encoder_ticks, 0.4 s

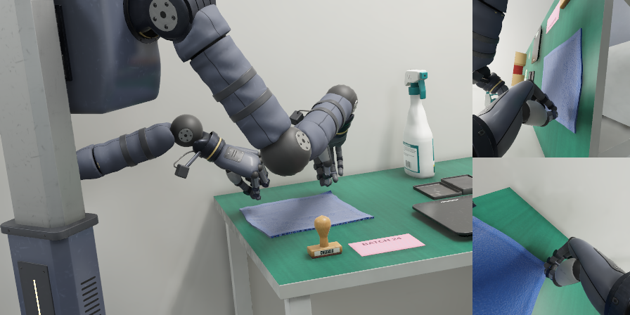R joints 12 27 -7 92 51 -75 -42, 510 -262 43, -3 -4 -100, 66 75 -5, 0, tips 15 39 123, 21 50 125, 4 49 124, -13 51 121, -28 53 109. L joints 4 0 -59 101 -4 -55 -34, 363 -159 43, 53 2 -85, -10 99 -4, 0, tips 13 -39 125, 17 -50 125, 6 -44 73, -9 -41 65, -21 -40 59. Torso joints 787. Camera -1058 -1084 508, 81 55 -22, 54 -83 -10
2188,2352,1971,3093,2624,1193,1565,0,15,39,123,21,50,125,4,49,124,-13,51,121,-28,53,109,2099,2043,1381,3197,1999,1419,1664,0,13,-39,125,17,-50,125,6,-44,73,-9,-41,65,-21,-40,59,787

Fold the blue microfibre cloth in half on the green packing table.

2191,2350,1969,3090,2623,1193,1565,6,15,32,124,21,58,126,4,57,125,-13,59,122,-28,61,109,2098,2047,1382,3200,2001,1420,1663,0,14,-34,124,16,-60,126,6,-44,73,-10,-40,64,-21,-40,58,787
